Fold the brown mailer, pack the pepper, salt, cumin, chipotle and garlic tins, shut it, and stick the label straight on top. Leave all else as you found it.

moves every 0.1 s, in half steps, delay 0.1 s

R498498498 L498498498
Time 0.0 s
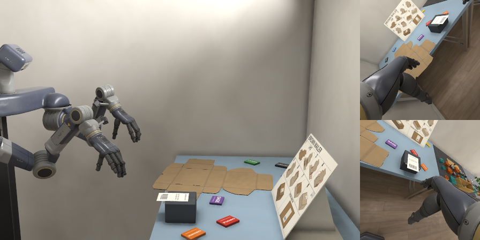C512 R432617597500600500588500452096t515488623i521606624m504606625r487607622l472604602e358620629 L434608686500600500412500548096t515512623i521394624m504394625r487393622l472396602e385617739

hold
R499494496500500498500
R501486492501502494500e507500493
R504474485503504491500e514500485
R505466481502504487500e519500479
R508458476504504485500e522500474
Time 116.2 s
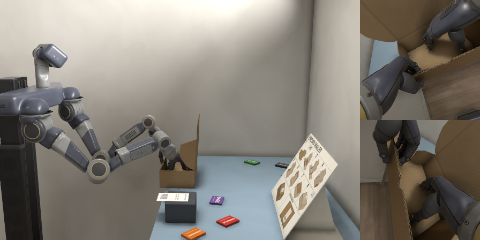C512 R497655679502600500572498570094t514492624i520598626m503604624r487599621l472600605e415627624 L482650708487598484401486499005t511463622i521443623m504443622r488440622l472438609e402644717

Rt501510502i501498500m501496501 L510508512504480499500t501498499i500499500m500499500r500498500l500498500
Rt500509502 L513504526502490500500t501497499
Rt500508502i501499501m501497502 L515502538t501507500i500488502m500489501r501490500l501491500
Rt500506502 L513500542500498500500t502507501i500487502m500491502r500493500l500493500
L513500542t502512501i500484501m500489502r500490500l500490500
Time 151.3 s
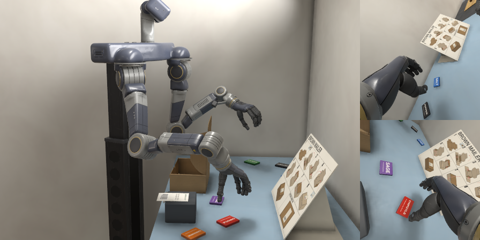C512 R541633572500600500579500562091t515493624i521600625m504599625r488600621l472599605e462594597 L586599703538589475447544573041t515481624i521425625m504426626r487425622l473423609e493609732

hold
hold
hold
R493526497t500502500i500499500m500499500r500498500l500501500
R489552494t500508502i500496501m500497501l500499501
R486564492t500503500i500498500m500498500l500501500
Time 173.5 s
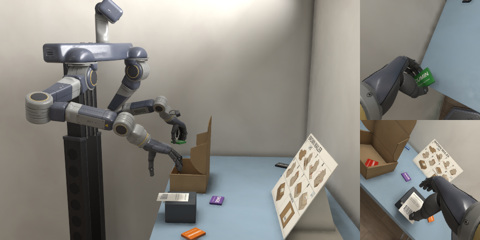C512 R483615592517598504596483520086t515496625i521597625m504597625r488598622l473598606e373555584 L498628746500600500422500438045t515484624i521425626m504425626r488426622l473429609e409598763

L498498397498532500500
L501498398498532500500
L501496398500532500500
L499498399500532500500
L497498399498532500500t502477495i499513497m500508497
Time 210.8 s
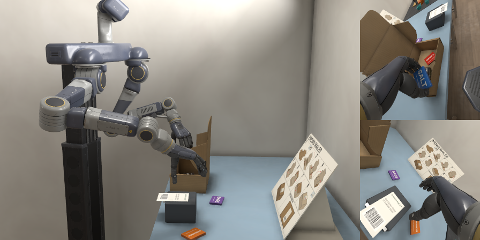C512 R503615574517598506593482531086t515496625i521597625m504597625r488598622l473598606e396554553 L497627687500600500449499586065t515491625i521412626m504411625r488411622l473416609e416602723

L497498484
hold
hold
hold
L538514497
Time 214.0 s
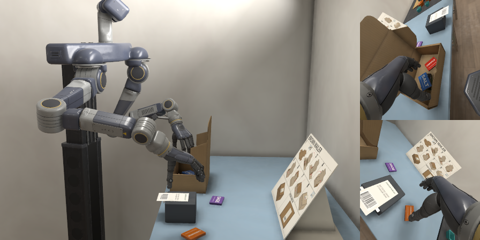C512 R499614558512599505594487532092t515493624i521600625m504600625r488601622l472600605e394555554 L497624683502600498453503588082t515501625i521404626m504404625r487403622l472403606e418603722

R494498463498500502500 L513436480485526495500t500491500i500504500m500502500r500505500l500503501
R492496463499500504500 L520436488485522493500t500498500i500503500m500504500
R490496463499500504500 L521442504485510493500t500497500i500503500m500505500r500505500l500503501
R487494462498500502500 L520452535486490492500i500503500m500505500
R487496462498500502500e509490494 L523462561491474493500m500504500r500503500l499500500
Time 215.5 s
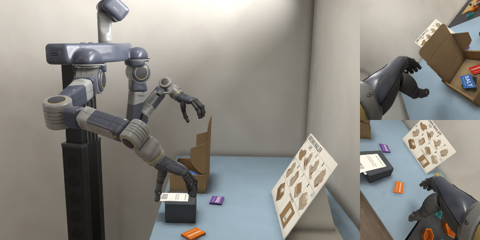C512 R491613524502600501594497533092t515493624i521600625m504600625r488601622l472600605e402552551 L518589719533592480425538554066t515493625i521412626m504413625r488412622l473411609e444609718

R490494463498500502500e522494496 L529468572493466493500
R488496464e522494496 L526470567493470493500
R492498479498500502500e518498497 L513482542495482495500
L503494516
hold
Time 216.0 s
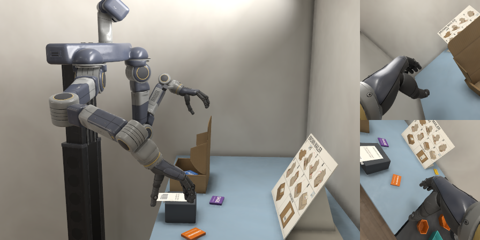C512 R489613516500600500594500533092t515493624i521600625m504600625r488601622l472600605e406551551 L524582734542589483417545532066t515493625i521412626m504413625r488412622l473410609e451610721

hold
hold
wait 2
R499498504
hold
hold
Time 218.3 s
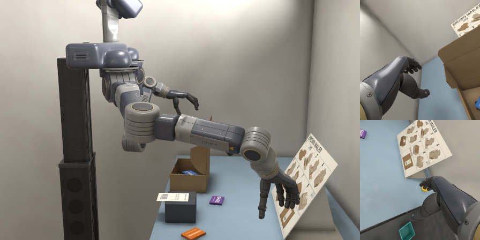C512 R568613498500600500571500570092t515493624i521600625m504600625r488601622l472600605e482551493 L509582710545589503411545494066t515493625i521412626m504413625r488412622l473410609e447610666

B524451550
B521457544
B518463538
B514470531
B510478523
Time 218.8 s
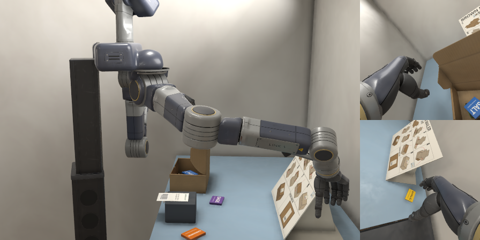C512 R601613501500600500558500581092t515493624i521600625m504600625r488601622l472600605e514550482 L506582700544589511413545479066t515493625i521412626m504413625r488412622l473410609e452610648

B506486514
hold
hold
hold
hold
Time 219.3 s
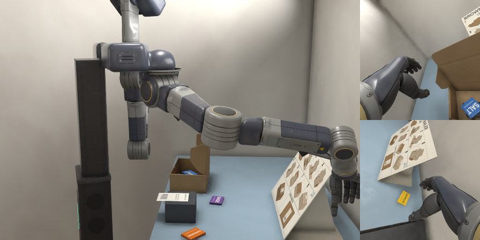C512 R607612503500600500555500583092t515493624i521600625m504600625r488601622l472600605e519550481 L505582699544589512414545475066t515493625i521412626m504413625r488412622l473410609e453610645

hold
hold
hold
hold
hold
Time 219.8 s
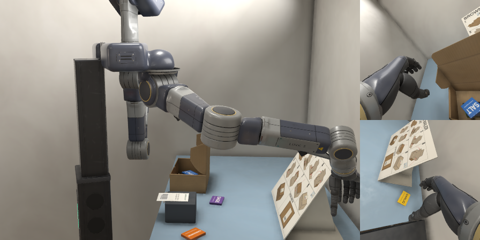C512 R607613503500600500555500583092t515493624i521600625m504600625r488601622l472600605e519551481 L505582698543589512414545476066t515493625i521412626m504413625r488412622l473410609e453610645

R496498503 L496502503
R498508502e502510502 L498510502e500510500
R498526500e502528502 L498526500e500526502
R498538500e502540502 L498538500e500540502
R498536500e502540500 L498538500e503540504
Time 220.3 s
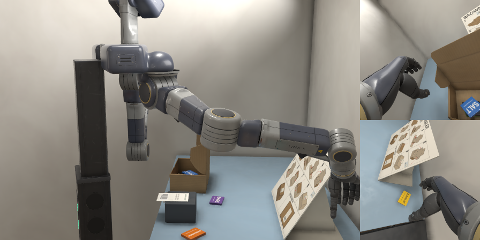C512 R607617503500600500555500583092t515493624i521600625m504600625r488601622l472600605e519556481 L505586698543589512414545476066t515493625i521412626m504413625r488412622l473410609e453615644

R498524502e502528500 L496526503e503530504
R496508503 L496512503e501514504
Le500502500
L496500501
hold
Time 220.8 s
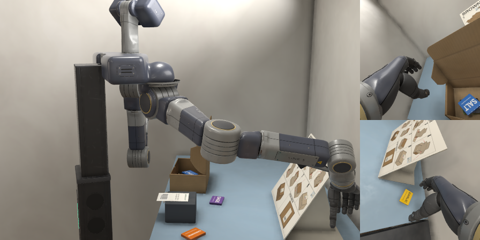C512 R607621503500600500555500583092t515493624i521600625m504600625r488601622l472600605e519559481 L505591699544589512414545476066t515493625i521412626m504413625r488412622l473410609e453619645

hold
R507536515
R515572528500498500500
R520584533
R517580529t500503500i500497500m500498500r500497500l500503499e531536539
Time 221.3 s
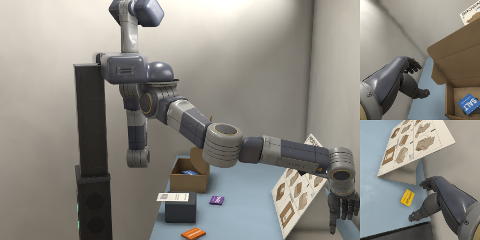C512 R609632506500600500555500584092t515493624i521600625m504600625r488601622l472600605e524566487 L505591698543589512414545476066t515493625i521412626m504413625r488412622l473410609e453619645

R510574523t500505501l500498501e525532536
R502564514t500502500m500497500l500502499e518530531
R497550509t500503500i500498500r500498500l500497502
R497540505t500510501i500495501m500497500
R498534502t500501500i500499500m500499500
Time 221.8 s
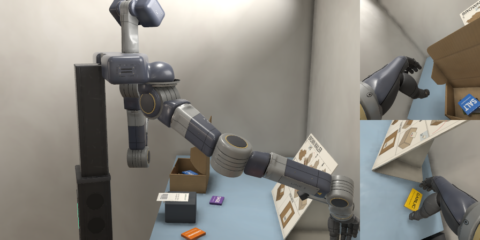C512 R611650511500600500555500584083t515499625i521596626m504597625r488597622l472599605e528574494 L505591698543589512414545476066t515493625i521412626m504413625r488412622l473410609e453619645

R498530502t500497499i500502500
R498514502m500501500
hold
R496500501
Rt500505500i500497500m500495500r500496500l500499500
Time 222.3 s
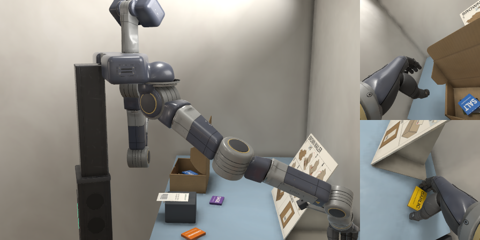C512 R612655511500600500555500584084t515498624i521597626m504596625r488597622l472597606e530576497 L505591698543589512414545476066t515493625i521412626m504413625r488412622l473410609e453619645

Rt500506500i500496500r500495500l500498501
Rt500505500m500495500r500495500
Rt500505500i500497499m500495500r500495500l500492503
Rt500505500i500497499m500495500r500495500l500497501
Rt500505500i500496500m500495501r500495500l500497501
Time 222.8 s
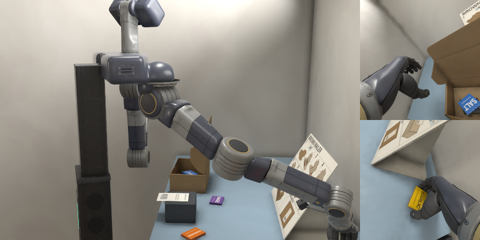C512 R612655511500600500555500584071t515505624i521591625m504591625r488590622l472592608e530576497 L505591699543589512414545476066t515493625i521412626m504413625r488412622l473410609e453619645

Rt500505500i500493500m500495500r500495500l500493501
Rt499500500m500495500r500501500
Ri500499500m500499500l500494500
Rt500510500i500497500m500499500r500499500l500499500
Rt501520499i500493500m500497500l500501500
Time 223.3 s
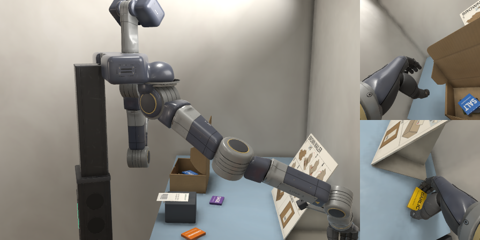C512 R612655511500600500555500584067t515505624i521587625m504588625r488588622l472583609e530576497 L505591699543589512414545476066t515493625i521412626m504413625r488412622l473410609e453619645

Rt502525498i500488500m500495500r500497500
Rm500494500
Rt501523498i499486500m500493500r500497500l500499500
hold
hold
R498478500
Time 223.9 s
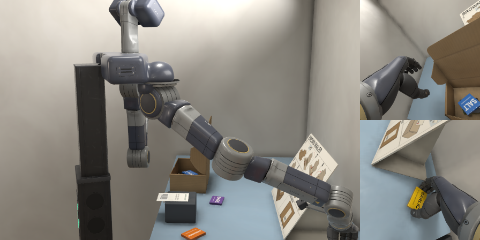C512 R612655511500600500555500584065t515508624i521587625m504588625r488587622l472584609e530576497 L505591699543589512414545476066t515493625i521412626m504413625r488412622l473410609e453619645

R498456498
R493432493e483466462
R482418489e476462453
R457430497e454470445
R433450512e433480443
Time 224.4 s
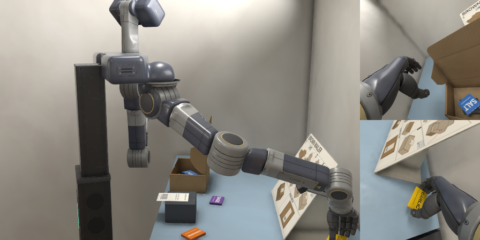C512 R607639510500600500555500584065t515508624i521587625m504588625r488587622l472584609e521568486 L505591698543589512414545476066t515493625i521412626m504413625r488412622l473410609e453619644

R422460518e426484448
R420460520e429482455
R423462522e433480463
R423462522e434480469
R422460520e434478473
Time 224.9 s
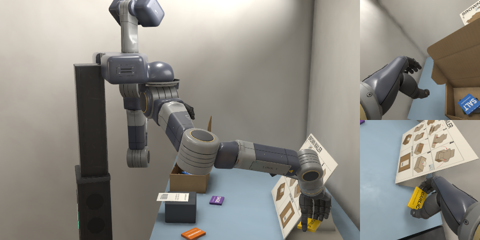C512 R587628515500600500555500584065t515508624i521587625m504588625r488587622l472584609e501563474 L505591698543589512414545476066t515493625i521412626m504413625r488412622l473410609e453618644

R426464519e439478478
R453476512e463484488
hold
hold
hold
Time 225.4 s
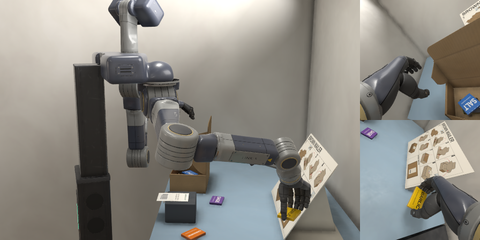C512 R577624517500600500555500584065t515508624i521587625m504588625r488587622l472584609e493560471 L505591698543589512414545476066t515493625i521412626m504413625r488412622l473410609e453618644

hold
hold
B499501499
B495506496
B490512492
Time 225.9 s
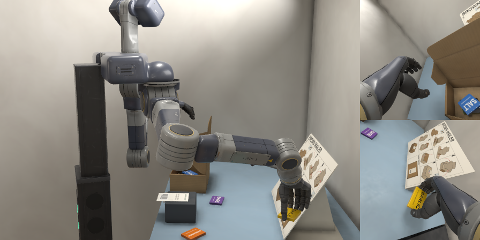C512 R576624517500600500555500583065t515508624i521587625m504588625r488587622l472584609e491560471 L505591698543589512414545476066t515493625i521412626m504413625r488412622l473410609e452618645

B485518487
B480524483
B475530479
B471535476
B468539473
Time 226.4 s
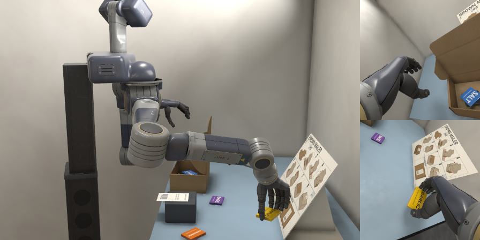C512 R555624519500600500561500579065t515508624i521587625m504588625r488587622l472584609e468560479 L497591705544589509413545482066t515493625i521412626m504413625r488412622l473410609e442618655

B465543470
B462547467
B459550465
B458552463
B457554462
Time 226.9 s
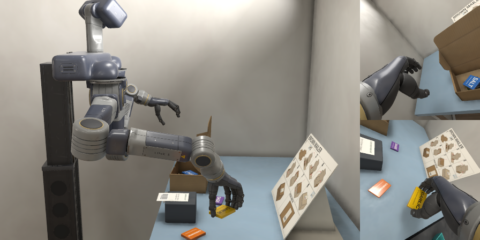C512 R519624526500600500570500571065t515508624i521587625m504588625r488587622l472584609e427560497 L485591718545589503411545493066t515493625i521412626m504413625r488412622l473410609e423618675

B456555462
B456555462
B457554462
B458553463
B459550465
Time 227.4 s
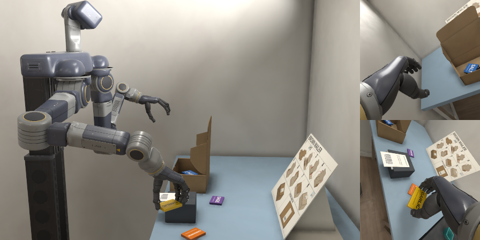C512 R479624539500600500580500560065t515508624i521587625m504588625r488587622l472584609e384560524 L473591734545589497411545506066t515493625i521412626m504413625r488412622l473410609e406618701

B461547467
B464544469
B467540472
B471535475
B475530479
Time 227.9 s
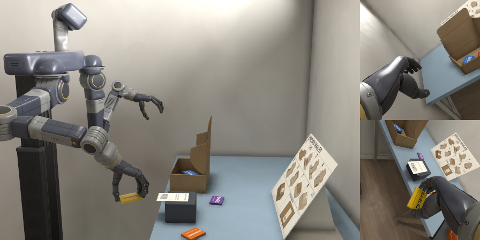C512 R448623554500600500586500551065t515508624i521587625m504588625r488587622l472584609e353560550 L465591749544589491412545516066t515493625i521412626m504413625r488412622l473410609e395618723

B479525483
B484519487
B489513490
B495507495
Rt500523497i501487499
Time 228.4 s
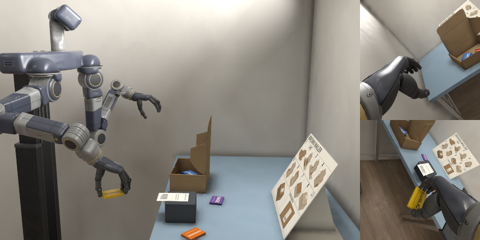C512 R437623561500600500588500547065t516508624i521587625m504588625r488587622l472584609e341560561 L462591755544589489413545520066t515493625i521412626m504413625r488412622l473410609e391618732

hold
hold
hold
hold
hold
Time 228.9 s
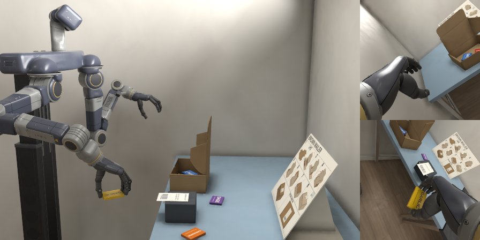C512 R438624561500600500588500547065t515508624i522587625m504588625r488587622l472584609e342560561 L463591754544589490413545520066t515493625i521412626m504413625r488412622l473410609e391618732

hold
hold
hold
R505506542500498500500
R512512583500496500500e508498497
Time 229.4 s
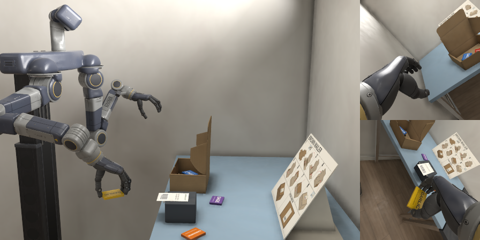C512 R438624564500600500588500547065t515508624i522587625m504588625r488587622l472584609e342560561 L463591754544589490413545520066t515493625i521412626m504413625r488412622l473410609e391618732

R516514603500496500500
R515514601500496500500
R515514599500496500500e529502493
R517514597500496500500e539496489
R523512596500496498500e553498489
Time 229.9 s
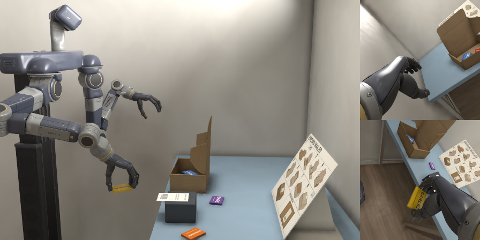C512 R443629591499600500586501551065t515508624i522587625m504588625r488587622l472584609e349560559 L463591754544589490413545520066t515493625i521412626m504413625r488412622l473410609e391618732

R532506592500496498500
R541500586500496500500
R549496583500496500500
R555492582500496500500e594508504
R559492581500496500500e597510512
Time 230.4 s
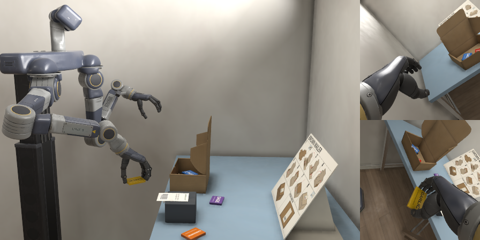C512 R456629614499600500584501554065t515508624i522587625m504588625r488587622l472584609e371562558 L463591754544589490413545520066t515493625i521412626m504413625r488412622l473410609e391618732

R558492579500496498500e595514520
R556492580500496498500t502523498i499486500m500493499r500497500e592514527
R556490580502496500500e591510533
R556490580502496500500e590506539
R556492580500496498500e587506546
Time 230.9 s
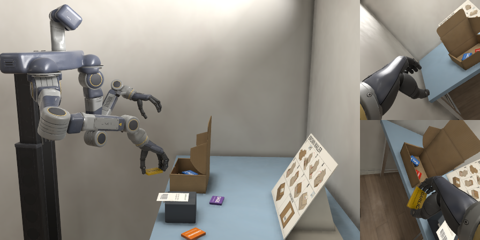C512 R472627636499600500582501557065t516508624i521588625m504587625r488587622l472584609e397564566 L463591755544589490413545520066t515493625i521412626m504413625r488412622l473410609e391618732

R556492580500496498500e584504552
R558494579500494498500e581498557
R560496577500492498500
R562498575500490498500
R557500569500490500500t500523497
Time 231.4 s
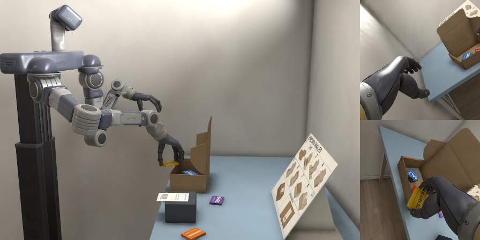C512 R489627657499600500578501563065t516508624i521588625m504587625r488587622l472584609e419565582 L463591755544589490413545520066t515493625i521412626m504413625r488412622l473410609e391619732

R534498543
R509498515502498498500
hold
hold
R497498496
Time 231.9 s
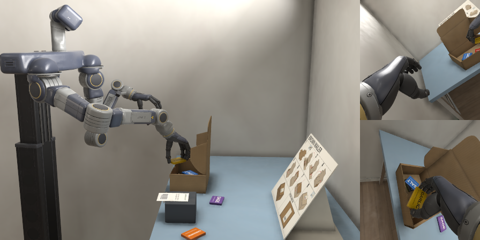C512 R494626663500600500576500565065t516508624i521588625m504587625r488587622l472584609e423565587 L463591755544589490413545520066t515493625i521412626m504413625r488412622l473410609e391619732

hold
R519508495
R554524487t499523497m501493499e520508533
R562546485e522518543
R539566491e511532539
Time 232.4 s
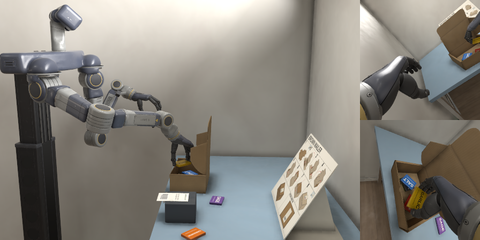C512 R503632660500600500576500565065t515508624i521587625m504587625r488587622l472584609e426567593 L463591755544589490413545520066t515493625i521412626m504413625r488412622l473410609e391618732

R513578496
R502574498500502498500
R498560498
R498542500
R498526500t500512500i500493500m500496500r500499500
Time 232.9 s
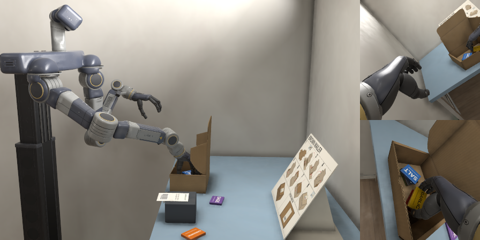C512 R505650660500600500577500564065t515508624i521587625m504587625r488587622l472584609e425577600 L463591755544589490413545520066t515493625i521412626m504413625r488412622l473410609e391618732

Rt500501500i500500501m500499500r500500501
Rt500499500i500502500m500502500r500502500l500502500
Rt500498500i500503500m500503500r500503500l500503500
Rt500497500i500504500m500504500r500504500l500504500
Rt500491500i500507500m500507500r500507500l500509498
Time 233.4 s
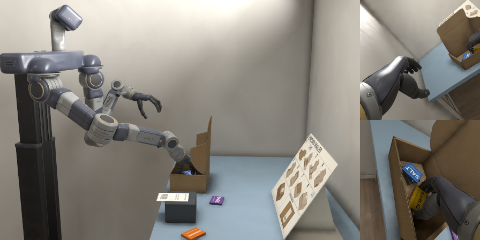C512 R506651660500600500577500564071t515505624i521591626m504591625r488590622l472587609e425578600 L463591755544589490413545520066t515493625i521412626m504413625r488412622l473410609e391618732

Rt500491500i500506500m500507500r500507500l500510497
Rl500508497
Rt500498500
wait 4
Rt500501500
hold
R498498498
hold
hold
hold
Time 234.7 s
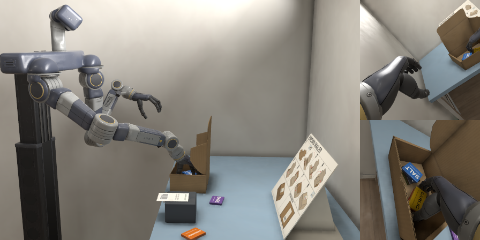C512 R506651660500600500577500564086t515497624i521597626m504598625r487597622l472598606e425578600 L463591755544589490413545520066t515493625i521412626m504413625r488412622l473410609e391618732

R496474499 L530510474499500492500t500510500i500491500m500491500r500491500l500492497
R496448499e507470483 L564522450498498486500t500518499i500483499m500482500r500484500l499486494
R498426498e508458476 L577526438497498484500t500523494i500477494m500476496r500480496l499482490
R494418499e506458475 L574522434497498482500t500520492i500477489m500480492r500479492l500481487
R476426502e499464470 L569516429496498478500t501521487i500480486m500479486r500475486l498478481
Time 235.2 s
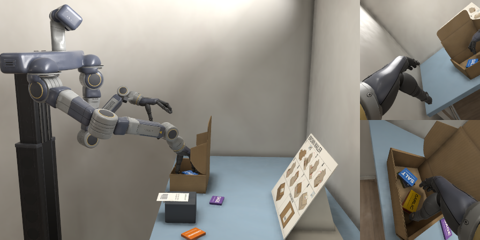C512 R505637660500600500577500564086t515497624i521597626m504598625r488597622l472598606e426570595 L479596743553584488418555518096t515518620i521389622m504388622r487390618l472392600e380618728

R457440507e490470465 L564512424496496476500t500518487i500481486m500486490r500482489
R435456511e483478460 L557508417496496474500t500512490i500489489m500488491
R424466509502498500500t500502500i500498500m500497500r500498500l500498501e477486459 L554504412496498474500m500493495r500495495l499496495
R450462492509494494500t500506501m500499500e466498455 L551500410496498474500t499502498r500497497
R487450474518488487500t500503500m500497500l500498501e458508455 L552498412496498474500t500501499
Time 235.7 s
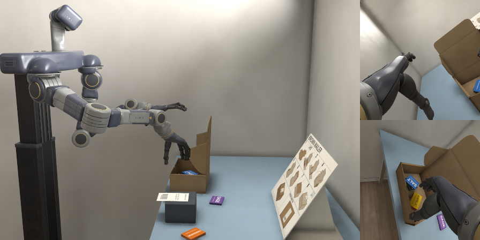C512 R491624661503600503575496566082t515499625i521595626m504596625r488596622l472597606e420564583 L496598721570570487432572513096t515536607i521370607m504370608r487370605l470375584e374617730

R504448467524486486500t500503500m500499500r500498500l500498501e454516459 L550496412497498480500
R505448469524486486500t500499500m500499500r500500499 L548492415497498484500
R505450469522486484500t500504500i500498500m500499500r500499500 L545488419498500486500
R503452471520486484500t500512501i500494501m500496500r500499500 L541488422498500490500
R503452471520486486500t500501500i500501500m500499500 L541486420498498490500
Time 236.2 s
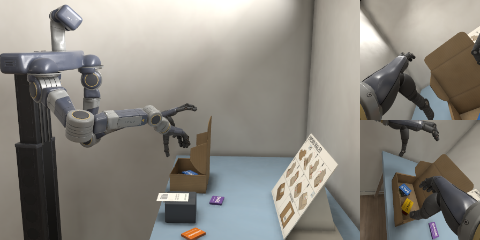C512 R493610653515596524564472572073t515505625i521593626m504593625r488594622l472595607e407571575 L509595697579559486442581511096t516536606i521370607m504370608r487369605l469375584e387618735

R504450467522486486500t500495499i500500499 L545486417496498489500
R504448465524486484500i500501499m500501500 L548484415496498489500
R504448465523484482500 L550484412498498488500
R504448467523484482500t500499500e491522508 L537486433498500490500
R504446467524486484500 L515492471
